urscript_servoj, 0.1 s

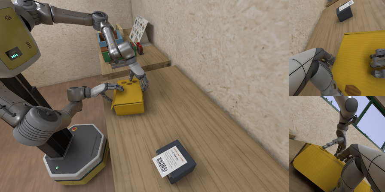R joints 48 29 -107 103 -43 -87 118, 528 6 68, 67 15 -73, 71 16 69, 100, tips 10 -4 133, 25 111 135, 6 113 136, -12 114 131. L joints 68 40 -85 95 57 -50 39, 664 61 93, -14 12 -98, -75 63 19, 104, tips 9 10 133, 25 -114 134, 7 -112 135, -11 -113 132. Torso joints 824. Base. Camera 737 -632 614, -3 74 -67, 100 -1 -6
servoj([0.8326, 0.5144, -1.8753, 1.7994, -0.7446, -1.5164, 2.0627]) # right
rq_move(10) # right
set_thumb([0.010, -0.004, 0.133]) # right
set_index([0.025, 0.111, 0.135]) # right
set_middle([0.006, 0.113, 0.136]) # right
set_ring([-0.012, 0.114, 0.131]) # right
servoj([1.1783, 0.6897, -1.4834, 1.6591, 0.9983, -0.8771, 0.6891]) # left
rq_move(0) # left
set_thumb([0.009, 0.010, 0.133]) # left
set_index([0.025, -0.114, 0.134]) # left
set_middle([0.007, -0.112, 0.135]) # left
set_ring([-0.011, -0.113, 0.132]) # left
set_torso([0.824])
set_base([0.000, 0.000, 0.0000])

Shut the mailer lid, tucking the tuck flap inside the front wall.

servoj([0.8265, 0.5060, -1.8820, 1.7583, -0.7737, -1.5125, 2.0871]) # right
rq_move(5) # right
set_thumb([0.009, -0.006, 0.134]) # right
set_index([0.025, 0.113, 0.135]) # right
set_middle([0.006, 0.114, 0.135]) # right
set_ring([-0.012, 0.113, 0.131]) # right
servoj([1.1797, 0.6904, -1.4867, 1.6632, 1.0029, -0.8809, 0.6838]) # left
rq_move(1) # left
set_index([0.026, -0.107, 0.136]) # left
set_ring([-0.011, -0.112, 0.132]) # left
set_base([0.000, 0.000, 0.0002])
